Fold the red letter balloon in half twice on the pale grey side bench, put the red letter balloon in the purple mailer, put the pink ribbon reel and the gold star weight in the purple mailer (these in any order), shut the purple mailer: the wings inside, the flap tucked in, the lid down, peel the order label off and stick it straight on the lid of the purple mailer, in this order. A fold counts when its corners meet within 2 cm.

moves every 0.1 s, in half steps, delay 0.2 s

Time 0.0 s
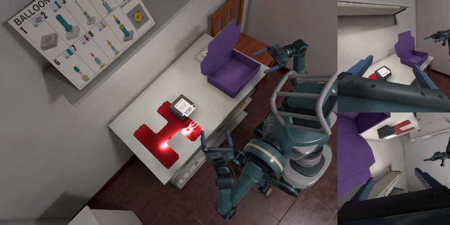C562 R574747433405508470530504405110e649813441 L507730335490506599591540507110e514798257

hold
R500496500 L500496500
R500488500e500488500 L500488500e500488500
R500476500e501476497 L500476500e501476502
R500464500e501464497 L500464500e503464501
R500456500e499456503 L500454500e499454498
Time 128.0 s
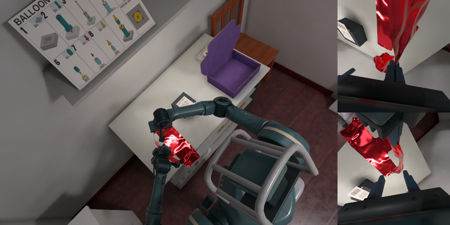C562 R435760352474596508408478468050e517733367 L431776332473575561433530433001e430761231

L507500500 B503502500
hold
hold
hold
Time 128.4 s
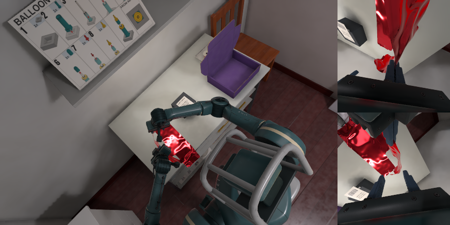C562 R433760352474596508408478468050e515733367 L431776333473575561432530433001e429762231

hold
L500500500
hold
hold
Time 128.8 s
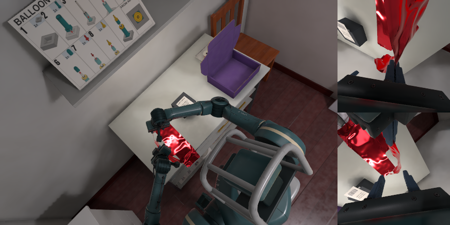C562 R433760352474596508408478468050e515733367 L431776333473575561432530433001e429762231

hold
hold
hold
hold
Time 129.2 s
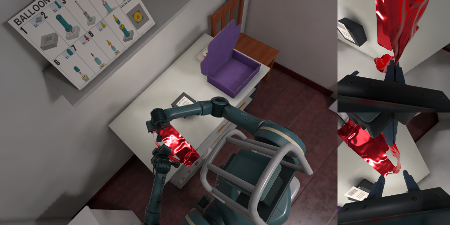C562 R433760352474596508408478468050e515733367 L431776333473575561432530433001e429762231

hold
hold
hold
hold
hold
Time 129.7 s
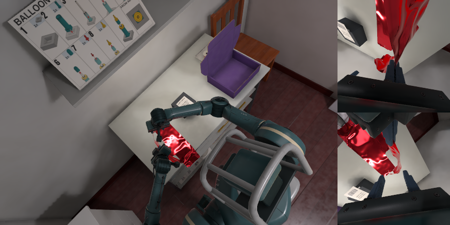C562 R433760352474596508408478468050e515733367 L431776333473575561432530433001e429762231

hold
hold
hold
hold
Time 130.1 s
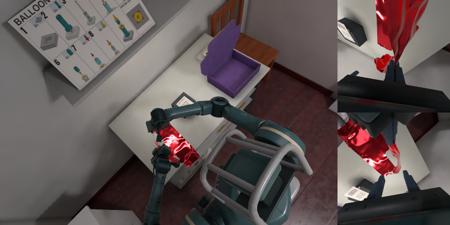C562 R433760352474596508408478468050e515733367 L431776333473575561432530433001e429762231

hold
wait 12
R492508496502502499500
R482518491502502496497
R471528486504504495500
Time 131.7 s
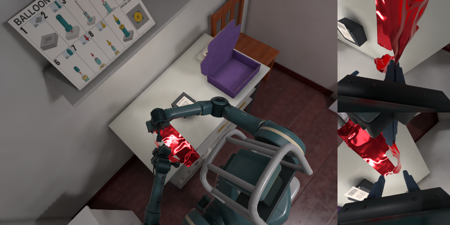C562 R433761352475596508408478468050e515733367 L432776333473575561432530433001e429762231

R464534483506506494500
R466538485506504494500
R472538490504504495500
R482540498504502495500
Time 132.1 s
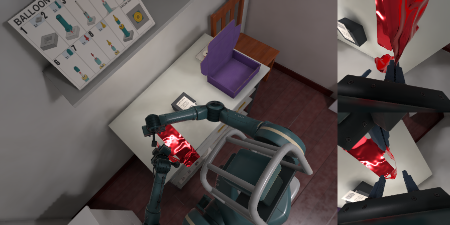C562 R426768349479597512406484471047e508733359 L431776333473575560433530433001e429762231

R489540505503500498497
R493540507504500499500
R491536508504498499493
R487522506507492500500
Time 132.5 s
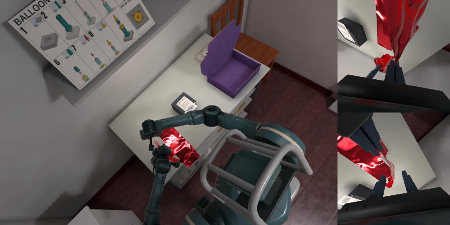C562 R423777349482597515405487471044e506734355 L431776333473575561432530433001e429762231

R485510506510486500491
R483500504511482502500
R485498506511480502492
R483498507512480504500
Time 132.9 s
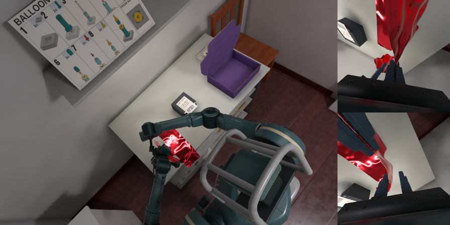C562 R420780350480596519408489462028e505734353 L431776333473575561432530433001e429762231

R483498507512482504493
R481498508512482504500
R481496508511484502500
R480496509511484502500
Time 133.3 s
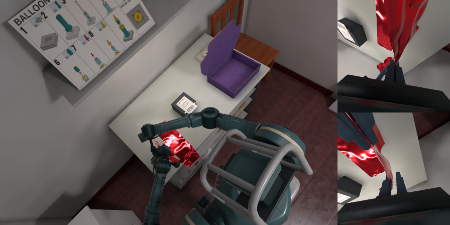C562 R417779352475594524415490449014e504733353 L431776333473575561432530433001e429762231

R477498513509486503497
R477498516508488502500
R477496516508488502500
R476496514509486503500
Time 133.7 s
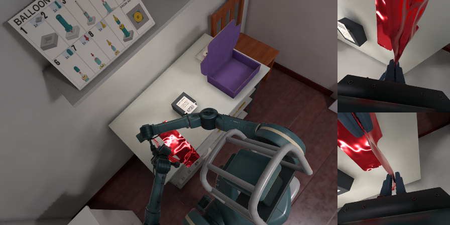C562 R412779354471591528421493439011e502731351 L431776333473575560432530433001e429762231

R477498516509486503500
R477498516507488503500
R477498513507488503503
R486498507
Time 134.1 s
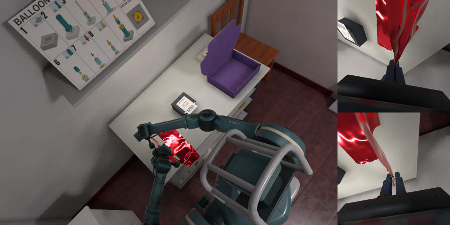C562 R407778357466589530427496432011e500729348 L431776333473575561432530433001e429762231

R495498503503498501495
hold
hold
hold
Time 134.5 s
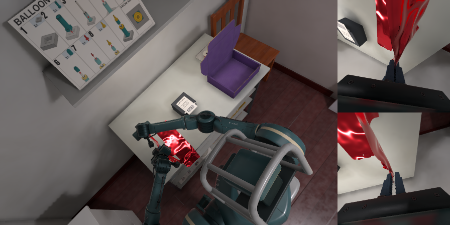C562 R405778358465588531429497429007e499728347 L431776333473575561432530433001e429762231

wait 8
R496498505
R491498508500500500497
R493498507
hold
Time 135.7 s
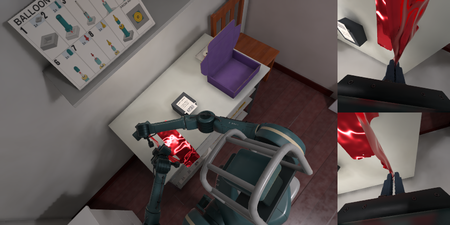C562 R405778359465588531429497429007e499727345 L431776333473575561432530433001e429762231

R500500500500500500504
hold
hold
hold
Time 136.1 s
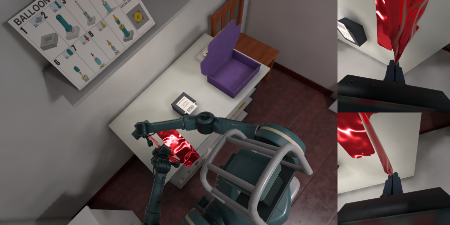C562 R404778360465588531429497429002e498727345 L431776333473575561432530433001e429762231

hold
hold
hold
hold
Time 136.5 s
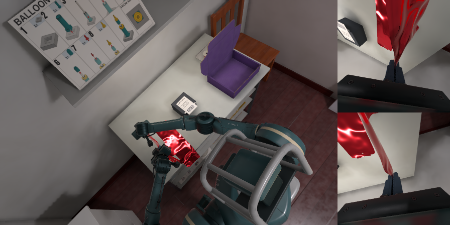C562 R404778360465588531429497429002e498727345 L431776333473575561432530433001e429762231

hold
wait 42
R500500500500498500500
R499500498505486497500
R498500497510474490500
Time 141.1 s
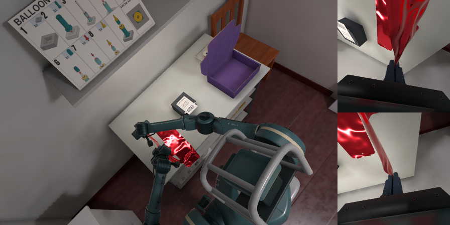C562 R404778360465588531430497429002e498727345 L431776333473575561432530433001e429762231

R496500493517458486500
R494500492523446480500
R497500492524440479500
R499500491524438479500
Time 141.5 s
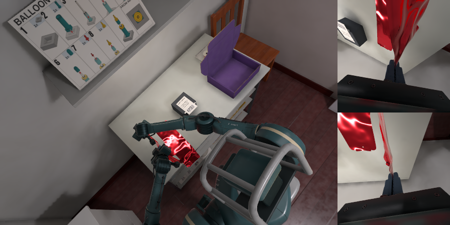C562 R403778358465588531453512413002e498726344 L431776333473575561432530433001e429762231

R500502493526438478500
R500504493526440478500
R500504490524440479500
R502504492524438479500
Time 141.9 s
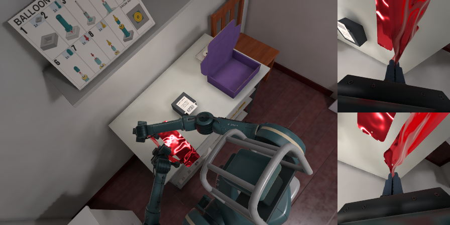C562 R403778357464588531499533406002e498725344 L431776333473575561432530433001e429762231

R503504493526440478500
R503502493524442479500
R502502492519450482500
R502502496514464485500
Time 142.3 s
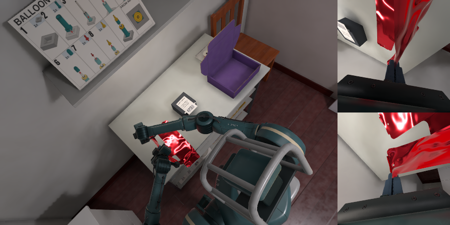C562 R404779355464588531544545422002e498725345 L431776333473575561432530433001e429762231

R501502497509482492500
R499500498503494498500
hold
hold
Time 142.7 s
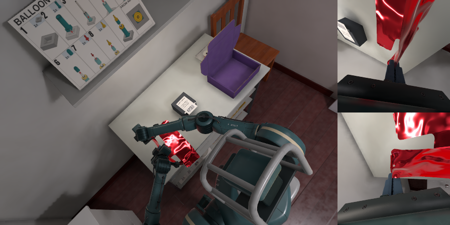C562 R404779354465588531559547434002e498725344 L431776333473575561432530433001e429762231

hold
hold
hold
hold
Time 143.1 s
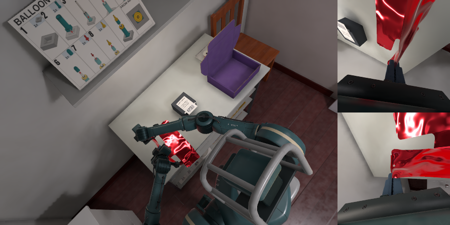C562 R404779354464588531559547434002e498725345 L431776333473575561432530433001e429762231

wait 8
R503494522493512504500 L501500502498500501500
R506488542490526510500 L505500504497500502500
R510486551486534512495 L509500506495502503500
R510488547486538515500 L512500507493502507500
R512494540482548520500 L519504507488502511500
